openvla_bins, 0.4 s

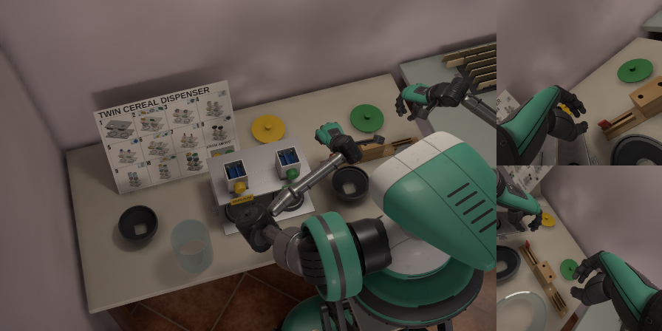R 478 -154 1768, 2 51 86, -66 -64 40, 12, tips 15 33 125, 24 61 125, 7 60 125, -10 40 66, -21 39 59. L 259 -66 1833, -3 38 93, 26 90 -36, 14, tips 15 -32 124, 24 -61 126, 6 -61 125, -10 -40 66, -21 -39 59. Base. Camera 2464, -2 -50 -86

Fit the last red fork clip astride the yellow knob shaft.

128 128 128 128 128 128 34 128 128 128 128 128 128 128 128 128 128 128 128 128 128 128 135 137 149 129 128 128 35 128 128 128 128 128 128 128 128 128 128 128 128 128 128 128 128 128 128
